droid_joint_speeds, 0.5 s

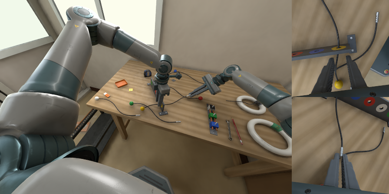R joints 78 25 -79 63 -67 75 -102, 725 -70 48, -13 59 -80, 75 58 31, 7. L joints 112 28 -120 114 -79 66 26, 536 122 79, -1 0 -100, -80 -60 0, 30. Torso joints 630. Camera 130 32 556, 63 28 -72, 40 -92 0

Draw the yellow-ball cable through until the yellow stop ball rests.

[0.05, -0.11, -0.02, -0.49, -0.12, 0.03, -0.33, 1.00, 0.10, 0.26, -0.08, 0.34, -0.10, 0.00, -0.10, 0.77, 0.002]
